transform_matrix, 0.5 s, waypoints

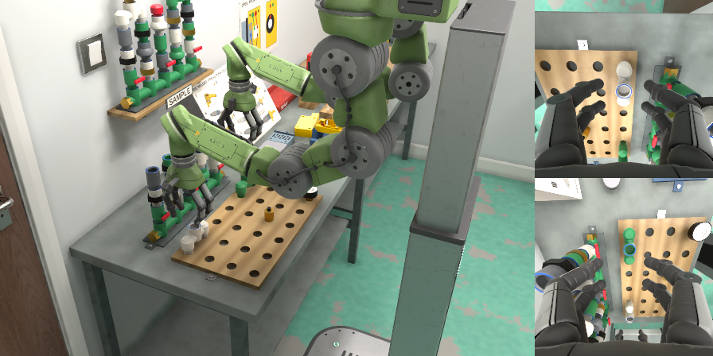R 504 -146 190, 0 1 -100, -100 0 0, 57, tips 18 -36 146, 18 36 146, -18 36 146, -18 -36 146. L 486 172 117, 0 0 -100, 100 -1 0, 56, tips 18 36 147, 18 -36 147, -18 -36 147, -18 36 147. Base. Camera -180 1073 904, 37 -76 -53, -90 -44 0
right matrix: -0.001 -1.000 0.004 0.504 -1.000 0.001 0.006 -0.146 -0.006 -0.004 -1.000 0.190; gripper: 0.057; thumb: 0.018 -0.036 0.146; index: 0.018 0.036 0.146; middle: -0.018 0.036 0.146; ring: -0.018 -0.036 0.146
left matrix: 0.007 1.000 -0.003 0.486 1.000 -0.007 0.001 0.172 0.001 -0.003 -1.000 0.117; gripper: 0.056; thumb: 0.018 0.036 0.147; index: 0.018 -0.036 0.147; middle: -0.018 -0.036 0.147; ring: -0.018 0.036 0.147
base: 0.000 0.000 0.000

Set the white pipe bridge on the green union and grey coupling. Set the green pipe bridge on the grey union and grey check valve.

right matrix: -0.001 -1.000 0.001 0.488 -1.000 0.001 0.001 -0.167 -0.001 -0.001 -1.000 0.099; thumb: 0.019 -0.037 0.146
left matrix: 0.006 1.000 0.002 0.487 1.000 -0.006 0.002 0.171 0.002 0.002 -1.000 0.083; gripper: 0.055; index: 0.018 -0.037 0.147; middle: -0.018 -0.037 0.147
